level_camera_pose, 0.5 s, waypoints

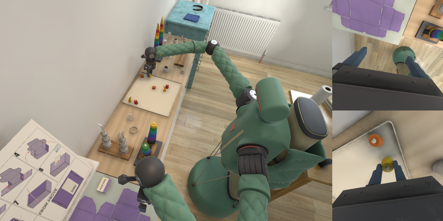R -34 1050 1246, 0 100 0, 48 0 88, 32. L 7 752 214, 0 100 0, 23 0 97, 110. Base. Camera 1102, 8 77 63, 100 -10 0
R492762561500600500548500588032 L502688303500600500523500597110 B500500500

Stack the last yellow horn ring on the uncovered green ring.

R489746516500600500516500599022
